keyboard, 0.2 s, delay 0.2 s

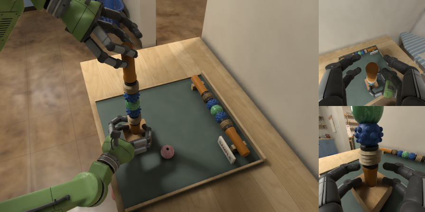R -65 643 470, 42 14 90, 91 0 -42, 46, tips 18 -31 130, 18 31 131, -18 31 130, -18 -31 131. L -63 343 466, 80 60 -6, -8 1 -100, 52, tips 18 34 147, 18 -34 146, -18 -34 147, -18 34 147. Base. Camera 731, 1 76 65, 100 -1 0

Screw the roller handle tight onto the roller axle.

L> a1 f2 q2 j4
